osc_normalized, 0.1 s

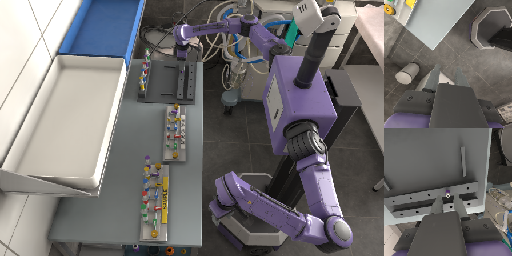R 508 -458 64, 0 0 -100, -3 -100 0, 28. L 356 441 162, 0 0 -100, -86 -52 0, 38. Camera 496 864 1159, -3 -63 -78, -100 0 4

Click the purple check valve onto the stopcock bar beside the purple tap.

[0.005, 0.000, -0.049, 0.000, 0.000, 0.000, 0.40, 0.000, 0.000, 0.000, 0.000, 0.000, 0.000, 0.19]
